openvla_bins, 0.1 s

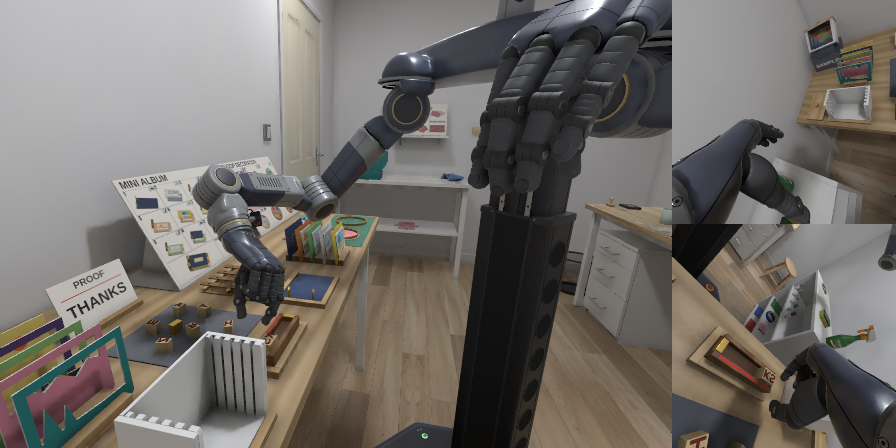R -138 151 576, -15 98 -11, 93 10 -34, 18, tips 15 24 124, 15 70 126, 6 44 74, -10 40 66, -21 39 59. L 152 -43 261, -1 96 26, 84 -13 53, 96, tips 15 12 123, 21 -106 124, 4 -106 125, -13 -107 122, -28 -104 102. Base. Camera 384, 2 -97 -26

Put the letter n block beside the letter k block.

111 129 131 123 136 133 49 128 128 128 128 128 128 128 128 128 128 128 128 128 128 128 128 128 128 128 128 128 255 128 128 128 128 128 128 128 128 128 128 128 128 128 128 128 128 128 128
